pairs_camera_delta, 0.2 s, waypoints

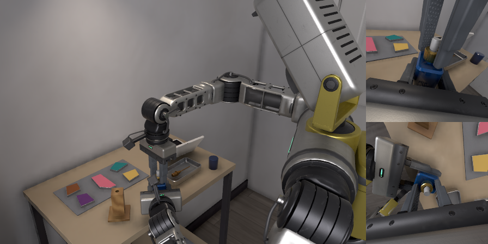R -72 158 923, 0 90 43, -68 -32 66, 34. L -74 193 954, -13 -27 95, 99 -5 12, 40. Base. Camera 627, 0 -90 -43

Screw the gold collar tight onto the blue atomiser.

R: position x=+1 y=+0 z=+0 rotation rx=-0.4 ry=-1.7 rz=-0.9 | L: position x=+0 y=+0 z=+0 rotation rx=-0.1 ry=+0.0 rz=+0.0 grip=-10
